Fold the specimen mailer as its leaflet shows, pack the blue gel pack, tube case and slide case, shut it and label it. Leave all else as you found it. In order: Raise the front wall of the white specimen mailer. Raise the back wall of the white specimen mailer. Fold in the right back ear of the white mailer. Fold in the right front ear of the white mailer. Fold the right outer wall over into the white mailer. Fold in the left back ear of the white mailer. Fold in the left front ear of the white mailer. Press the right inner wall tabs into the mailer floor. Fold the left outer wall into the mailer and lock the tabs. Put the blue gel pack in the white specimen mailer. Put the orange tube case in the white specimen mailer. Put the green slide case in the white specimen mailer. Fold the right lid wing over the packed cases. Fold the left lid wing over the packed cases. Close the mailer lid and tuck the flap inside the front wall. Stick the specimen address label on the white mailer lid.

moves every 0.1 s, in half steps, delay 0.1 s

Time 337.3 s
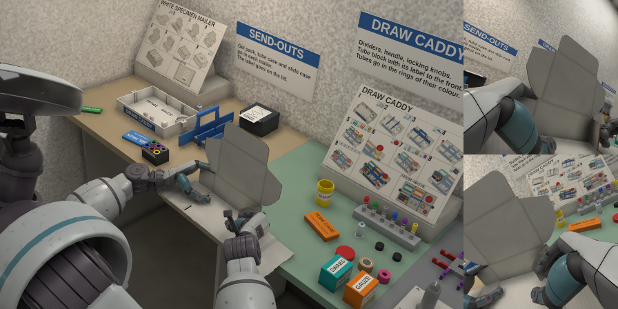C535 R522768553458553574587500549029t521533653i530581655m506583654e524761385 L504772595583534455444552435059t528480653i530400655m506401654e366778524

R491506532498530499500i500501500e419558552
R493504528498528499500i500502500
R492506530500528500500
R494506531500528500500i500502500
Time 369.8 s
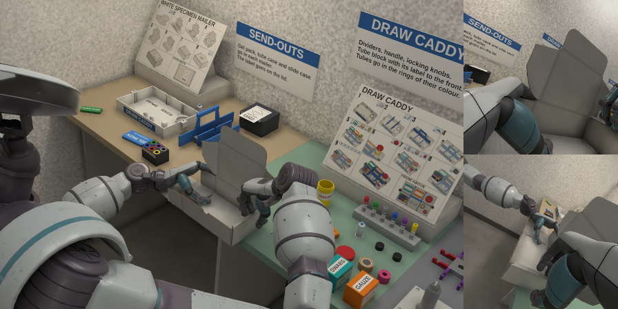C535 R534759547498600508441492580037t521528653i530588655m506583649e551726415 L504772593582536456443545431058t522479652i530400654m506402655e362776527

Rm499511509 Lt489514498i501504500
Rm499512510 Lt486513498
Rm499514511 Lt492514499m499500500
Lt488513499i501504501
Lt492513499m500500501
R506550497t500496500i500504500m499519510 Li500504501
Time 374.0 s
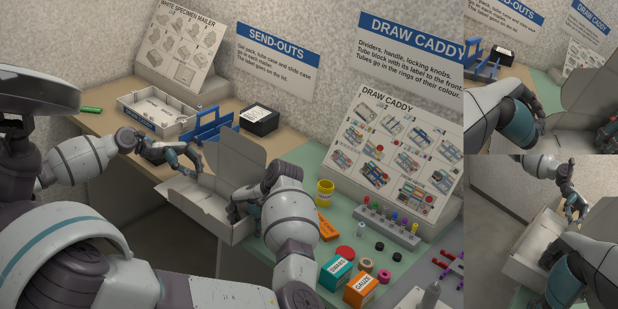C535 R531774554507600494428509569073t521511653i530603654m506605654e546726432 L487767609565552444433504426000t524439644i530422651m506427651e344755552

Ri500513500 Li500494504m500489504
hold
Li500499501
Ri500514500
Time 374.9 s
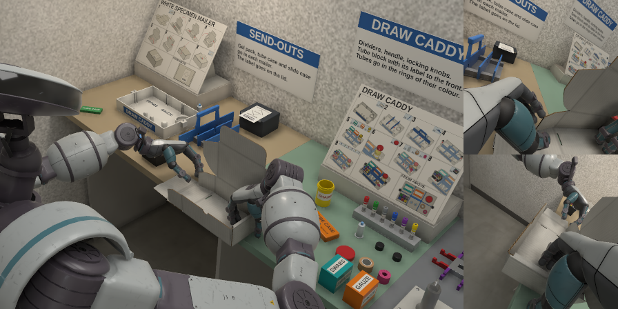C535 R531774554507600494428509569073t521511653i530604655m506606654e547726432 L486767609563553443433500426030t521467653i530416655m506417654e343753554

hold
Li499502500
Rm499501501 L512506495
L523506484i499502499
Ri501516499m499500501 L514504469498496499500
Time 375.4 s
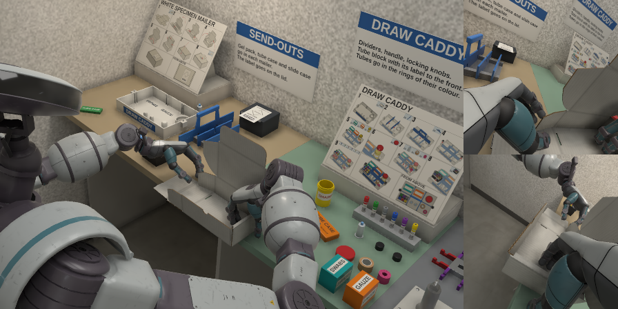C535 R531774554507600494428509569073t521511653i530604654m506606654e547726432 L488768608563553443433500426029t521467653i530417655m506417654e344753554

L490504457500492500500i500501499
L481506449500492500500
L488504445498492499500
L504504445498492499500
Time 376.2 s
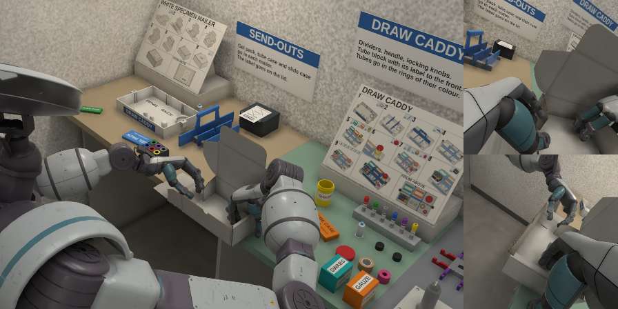C535 R531774554507600494428509569074t521511653i530605655m506606655e547726432 L490767586570553452443500418029t521467653i530418654m506417654e334758545

Ri501515498 L557506471500472500500
L555504481500466500500i500499500
Ri500512498m499500500 L546504492500462500500
Ri500509499 L540504498500462500500
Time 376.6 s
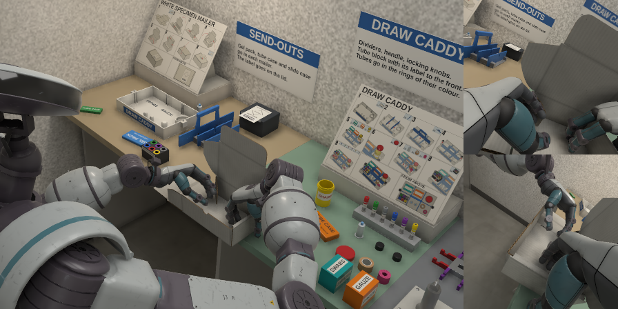C535 R530774554506600495428508569076t521511653i530611655m506604655e546726432 L500768580579553468462500408028t521467653i530419654m506417654e345771531

Ri500507499 L538504499500462500500
Ri500506500m500501501 L528506500499474502500i499498501
Ri500505500 L511506504
Ri500504500m500501501 L477508528501512503500e472488523
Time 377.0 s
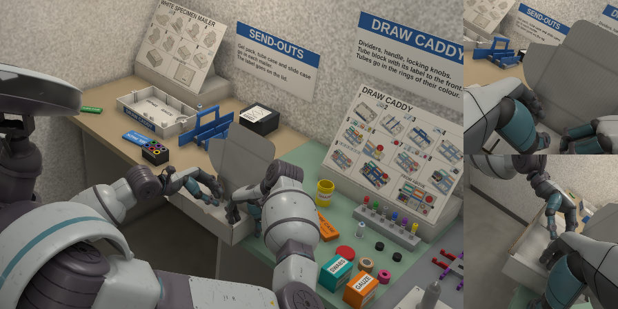C535 R530774554506600495428508569077t521511653i530611654m506605654e546726432 L507767580584553485483500402029t521467653i530418655m506417654e361783512

Ri500502500 L444510553500530500500e434470557
Ri500501500 L423510568500540500500i500499500e424460571
Ri499500500 L419508571499542502500e438460566
Ri499500501 L420506569498542499500e451458564
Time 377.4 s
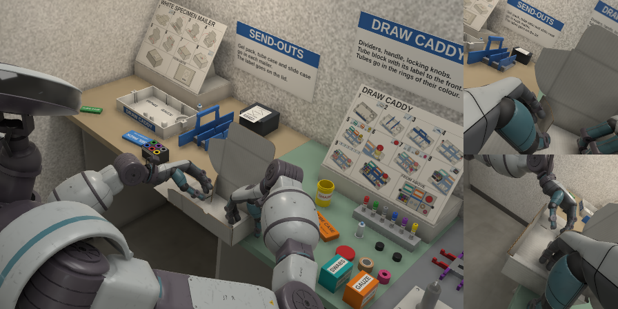C535 R530774555506600495428508569075t521511653i530610654m506603654e546726432 L494768589578554468462500407029t521467653i529417655m506417654e352778521

Ri499499501m500503501 L418504568498542499500i501500500e450448570
Rm500504501 L411506557500540500500e448448562
Ri499497501 L404504537500532500500i500501500
Ri499496501 L408508502498522499500
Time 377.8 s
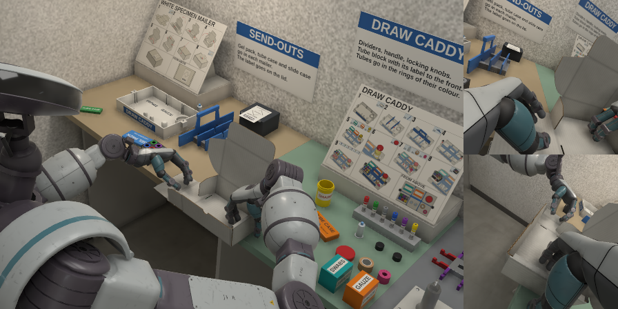C535 R530774555506600495428508569075t521511653i530610654m506603654e546726432 L475768600566553447437501422030t521467653i530416655m506417654e341768534

Rm500505501 L422508464
Ri499496501 L443508451499504502500
Ri499495500 L473506470
Ri500494500
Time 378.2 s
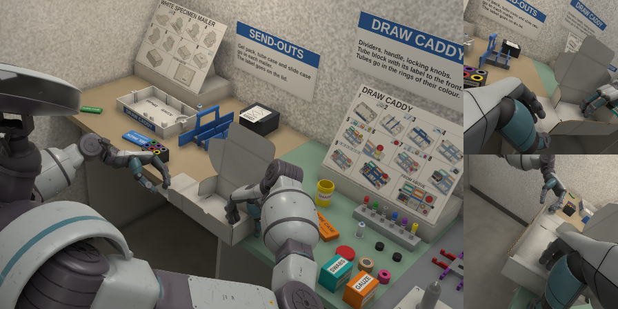C535 R530774554506600495428508569075t521511653i530609655m505604655e546726432 L460769593562553443432501426029t521467653i530417655m506417654e327766530

Ri500493500
Rm501505501 L504506505
Ri499493501 L511504493
Ri499492501m500506501 L532504470
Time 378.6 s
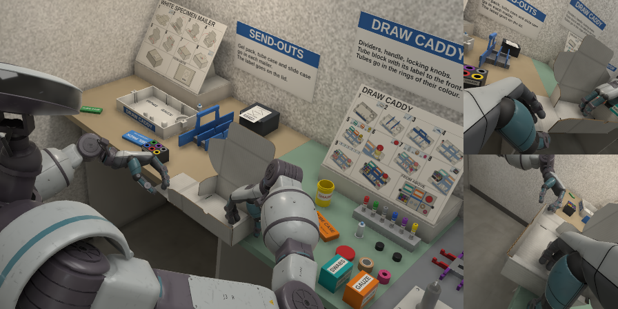C535 R530774555506600495428508569074t521511653i530608654m506604654e546726432 L460769592562553442432500427029t521467653i530417655m506417654e326765530

Ri499491501 L547504460
Rm500506501 L549504468
Ri500491501 L546502492500496500500
Ri500490500 L541500529500490500500
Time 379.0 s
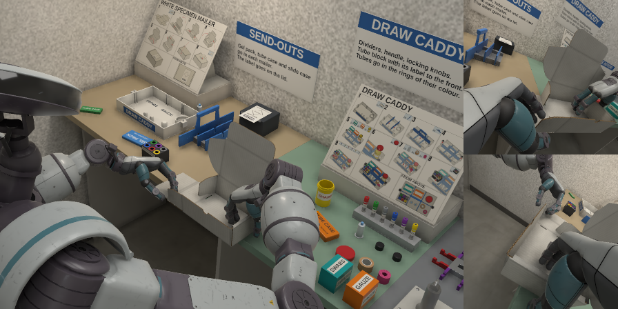C535 R530774555506600495428508569075t521511653i530608655m506605654e546726432 L468769585562553442432500427029t521467653i530417655m506417654e329767528

Ri500489500 L543498549500482500500
L550500545500476500500
Ri499489500 L556502528500472500500
Rm499506501 L558504511500470500500
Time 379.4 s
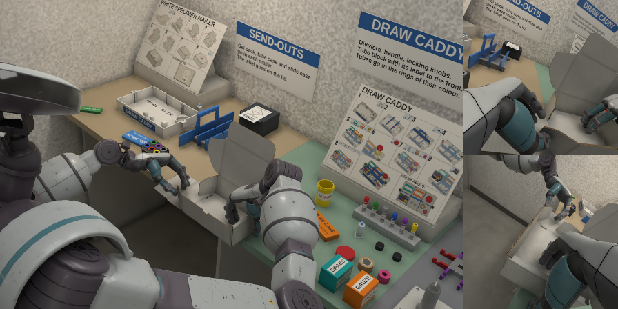C535 R530774555506600495428508569074t521511653i530607654m506605654e546726432 L478768593570553451443500418030t521468653i530417655m506417654e337769530

Ri499488501 L561504494500474500500t501498500
L561504478500484500500
L554504471500496500500
Ri500488500 L540504470502510501500
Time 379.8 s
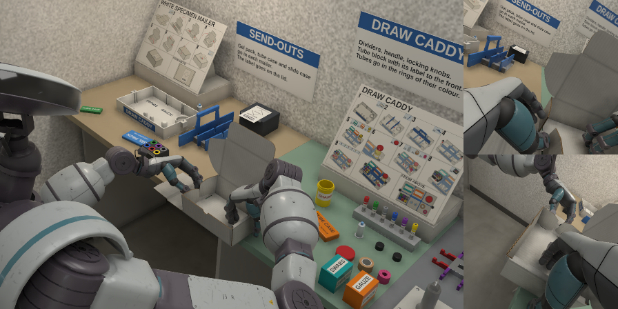C535 R529774555506600495428508569075t521511653i529607655m506606655e546726432 L490768591576553462455500411029t521466653i530417655m506417654e347775524

Ri500487500 L528502472502518501500
L522502474500520500500e508492521
L521506473497524501500i501500499
Ri500487499 L520506470497530501500
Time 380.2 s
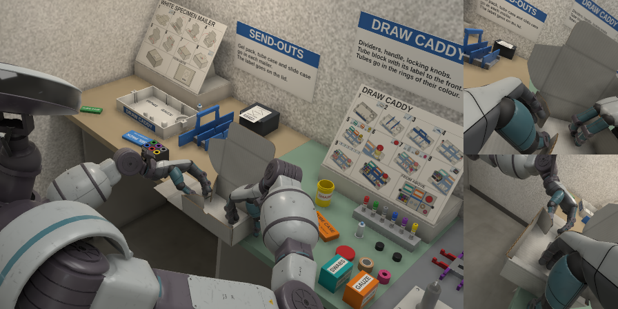C535 R529774555506600495428508569075t521511653i530606655m506606655e546727432 L495768584571553453444500417028t521466653i530417655m506417654e350775527

L517506471500532500500t501501499
Rm499503500 L514508471500534500500t501502499i500499500
L511506477500528500500t501502500
Ri500487500m499504501 L507504488500514500500t500503500
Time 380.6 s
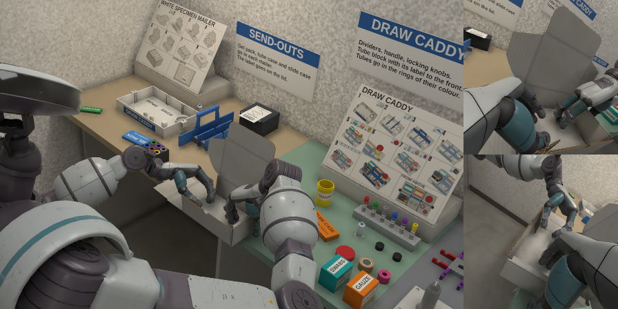C535 R529774555506600495428508569074t521511653i530606654m506606654e546727432 L497769577557553438426500432028t522466652i530417654m506417654e352771534

L493504508t500502501
L470504531
Rm500503501 L452504551t500503501
Ri500486500 L444506556
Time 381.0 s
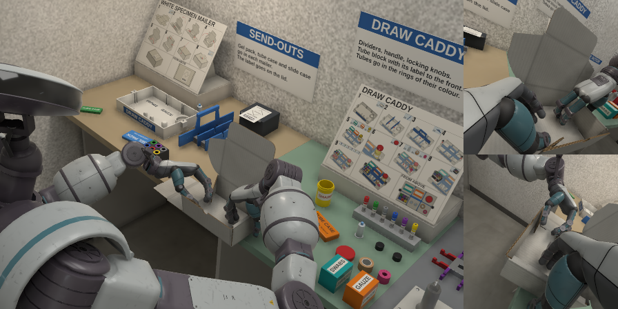C535 R529774555506600495428508569075t521511653i530606654m506606654e546727432 L493769580555553436424501435029t522467653i530417654m506417654e352769537

L446506557
L447506555t499500500
L459502546
Ri499486500m500502501 L479504525t500499500
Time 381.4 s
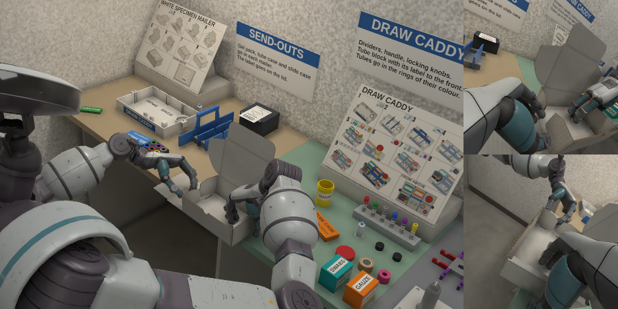C535 R529774555506600495428508569074t521511653i530606654m506606654e546727432 L481769591556553436424501435031t521468653i530417654m506417654e345766539

Rm500502502 L498504508t500499500
hold
hold
Ri500487500
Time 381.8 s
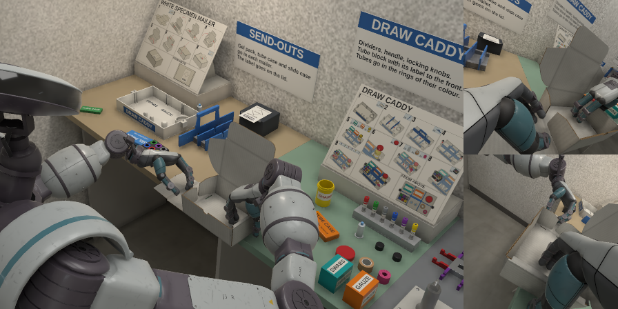C535 R529774555506600495428508569073t521511653i530603655m506606654e546727432 L479769592555553436424501435030t521467653i530417654m506417654e343765540

Ri500489500 Lt500501500i500498501m500498500
L505504503t500505500i500495501m500494500
Ri500493500m500501501 L508504502t500508500i500492500m500491500
Ri500495500 L510504503t500511500i500490500m500490500
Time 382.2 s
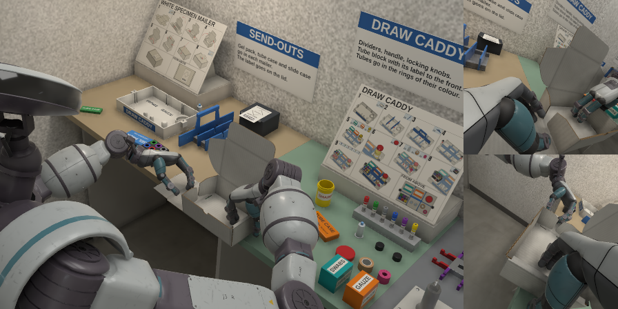C535 R529774555507600495428508569071t521511653i529599655m506606654e546727432 L479769592555553436424501435036t521470653i530414655m506414654e343765540

Ri500496500 Lt500512500i500489500m500489500
Ri500498501m499500502 L508504502498498499500t500512500i500488500m500489500
Ri500499501 L508506502t500512500i500488500m500489500
Ri500500501 L508506502t500511500i500489500m500489500
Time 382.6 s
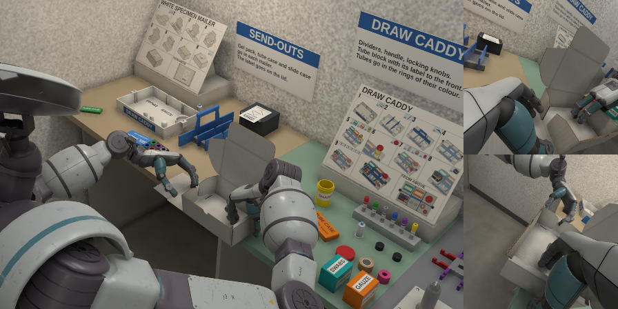C535 R530774555507600495428508569071t521511653i529599655m506607655e546727432 L480769592556552436425501434063t521484653i530400655m506400655e344765540

Ri501502500m499499501 L507504504t500511500i500489500m500489500
Ri501503500 L507504504t500511500i500489500m500489500
Ri501504500m499498501 L507504504500498500500t500512500i499489500m500489500
Ri501505500m499497501 L507506504t500512500i499489500m500489500
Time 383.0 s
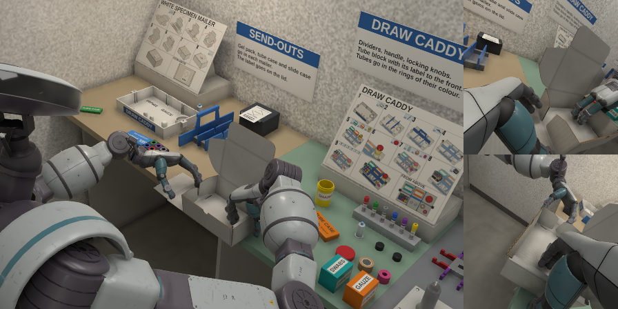C535 R530774555507600495428508569072t521511653i529599655m506607654e546727432 L481769592556552436425501434091t521497654i530386655m506386655e345766540

Ri501505500 L508506502t500511499m500488500
Ri501506500m499496501 L509504505t501510499i500493500m500488500
Ri501507500 L509504505498498499500t501510497i500489497m500489498
Ri501508500m499495501 Lt500512495i500487495m500489496
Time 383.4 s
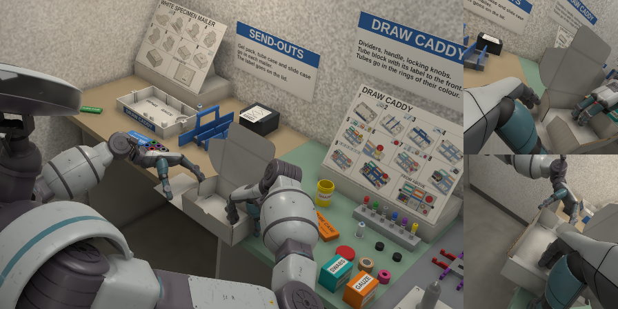C535 R530774555507600495428508569072t521511653i530600654m506608654e546727432 L482769593557552437425501434117t521511652i530374655m506372655e345766539

Ri501509500 L508506502t500512494i500487493m500489494
Ri501510500m499494502 Lt500513493i500486492m500489493
Ri501511500m499493502 L507504504500498500500t501512493i500488492m500489492
L507506504t498512493i500489491m500489491
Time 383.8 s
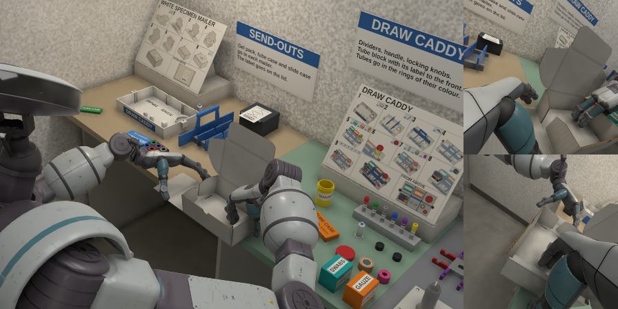C535 R530774555507600495428508569073t521511653i530601654m506608654e546727432 L483769593558552437426501433119t522526645i530358646m506358648e346766539

Ri501510500m499492502 L508506502t499510493i500491492m500490492
L510504503t500506494
Ri501509501 L509504505
Rm500492502 L507506504498498499500
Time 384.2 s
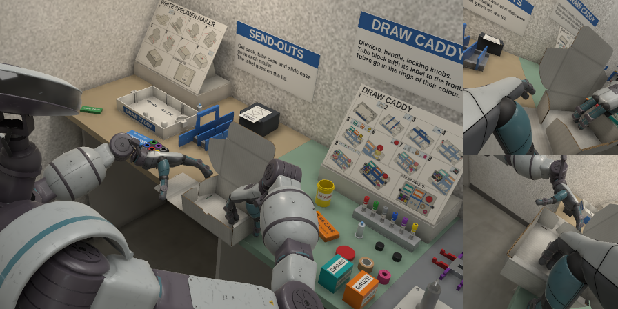C535 R530774555507600495428508569075t521511653i530606654m506607654e546727432 L484769593559551437426502432119t521538637i530347638m505347639e347767539

L508506502
Ri500507500m500491501
L507504504
Ri500506499m500490500
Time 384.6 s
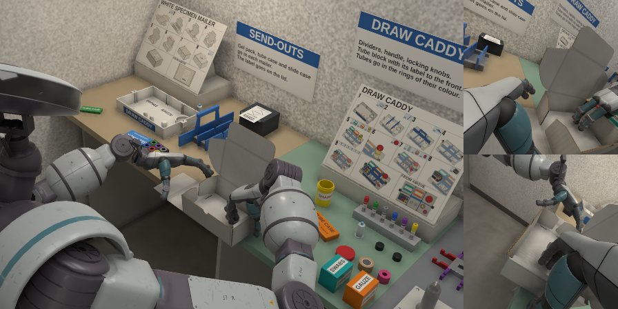C535 R530774555507600495428508569075t521511653i531606655m506607655e546727432 L485769593559551438427502432119t522537636i530347637m505347638e347767539

L505504503
Ri499506499
Rm500492500
hold
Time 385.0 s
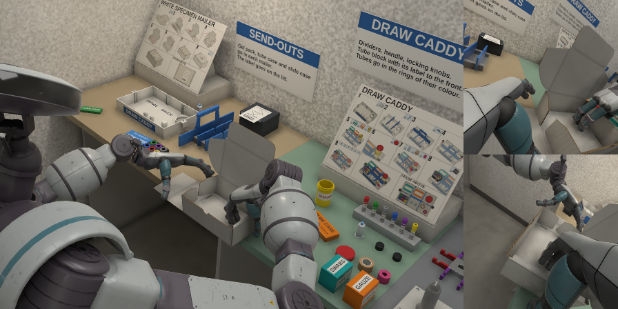C535 R530774555507600495428508569073t521511653i531607654m506603655e546727432 L485769593559551438427502432119t522537636i530347637m505347638e348767539

Ri499505500m500494500 L504504505500498500500
Ri499503501m500499501 L507506504
Ri499502501m500501500 L507506504
Ri499501501m500502500 L507506504
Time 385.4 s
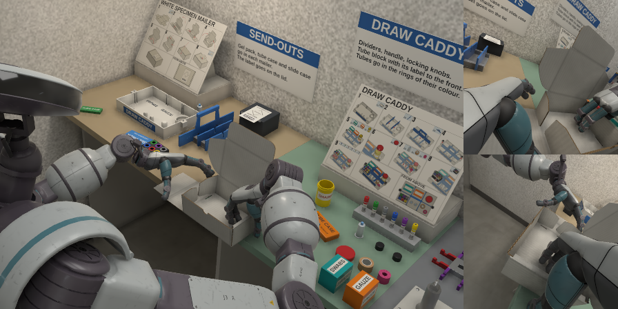C535 R530774554506600494428508569072t521511653i530608654m506598655e546727432 L486769593560551438428502431119t522537636i530347637m505347638e348767538

Ri499500501m500504500 L507504504498498499500
Rm500505500 L507506504
Ri499499501m500505500 L507506504
Ri499499501m500504500 L509504505
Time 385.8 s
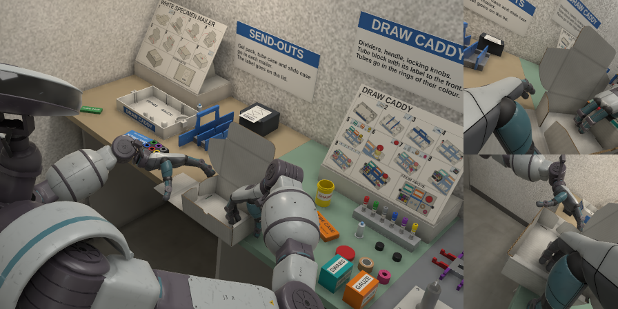C535 R530774554506600494428508569073t521511653i530608654m506602654e546727432 L486769593561550438428502430119t522537636i530347637m505347638e348768538

Ri499498501m500504500 L509504505500498500500
Ri499498501 L508506502
Ri499498501m500503501 L516506493
Ri499497501 L527504481
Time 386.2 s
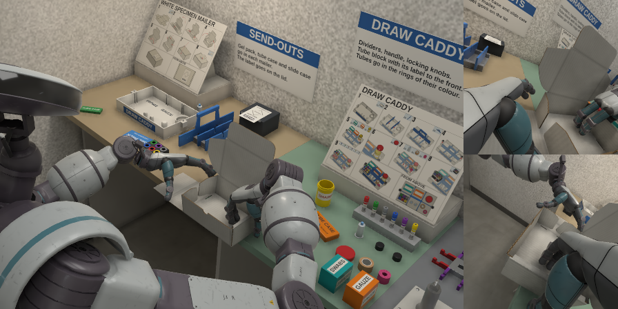C535 R530774555506600494428508569075t521511653i530607655m506605654e546727432 L487770593562550439429502430119t522537636i530347637m505347638e349768538

L536504475
L537506473
Ri499497500 L534504474
Ri499496500m500501500 L532504477500502500500t500499502i500503502m500502502
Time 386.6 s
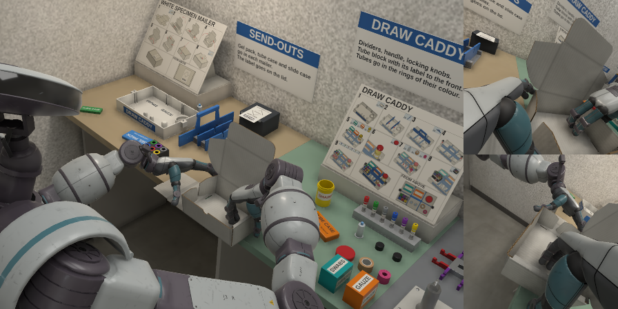C535 R530774555506600494428508569075t521511653i530607655m506605655e546727432 L494770587561550439429502430119t522537636i530347637m505347638e352769536

L519502488t500495504i500505504m500505504
Ri499496500 L509500496t500495503i502505502m500502500
L503500499t501497501i502504502
Rm500503501 L502498501t501497503i502505503m500500499
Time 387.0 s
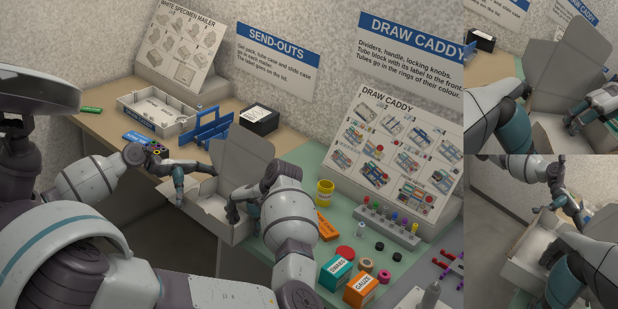C535 R530774555506600494428508569073t521511653i530604654m506604654e546727432 L496769585562549439429502430119t520535638i527349638m505350640e354770536

L502498504t501497503
Ri500498501 L502498504
Rm500503501 Li503503502
L503500502
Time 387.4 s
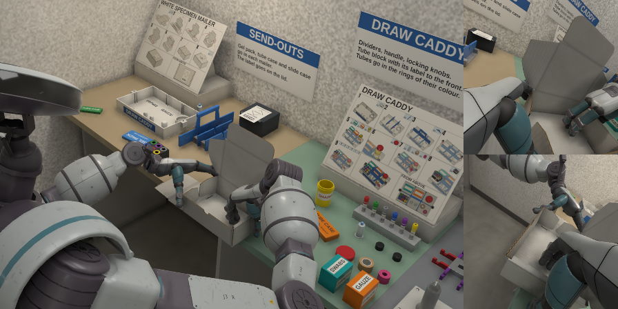C535 R530774555506600494428508569073t521511653i530605654m506605654e546727432 L496769585561549438429501430119t521532641i527350639m505350640e353770536

Ri500498501 L503500502
Rm500503501 Lt500499500m500501501
Li503503502
hold
Lt500498501i503505503m500502502
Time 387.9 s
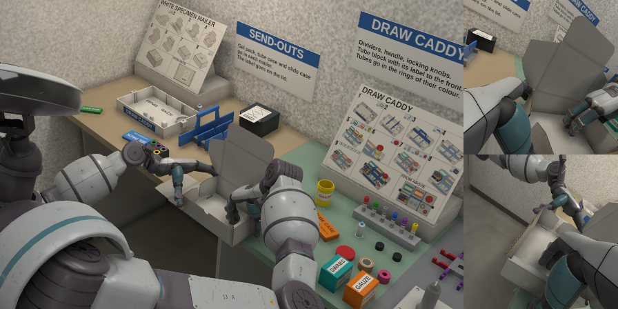C535 R530774555506600494428508569073t521511653i530605655m506605654e546726432 L496769585561549438429501430119t521531642i527351640m505351641e353770536

Li503505503
Ri499498501m499503501
L503500502503504499500
Lt500499501
